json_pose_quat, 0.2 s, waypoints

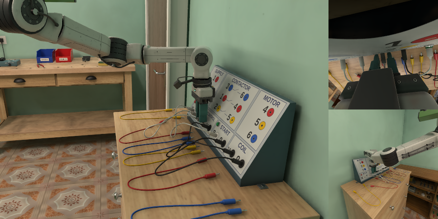R 889 77 71, 4 0 -100, 0 -100 0, 24. Base. Camera 544 -863 451, 20 92 -33, 98 -21 1
{"arm": {"position": [0.889, 0.077, 0.071], "rotation": [0.000, -1.000, 0.000, -0.021], "gripper": 0.024}, "base": [0.000, 0.000, 0.000]}

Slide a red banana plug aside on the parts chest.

{"arm": {"position": [0.887, 0.078, 0.087], "rotation": [-0.002, -1.000, -0.002, -0.022]}}
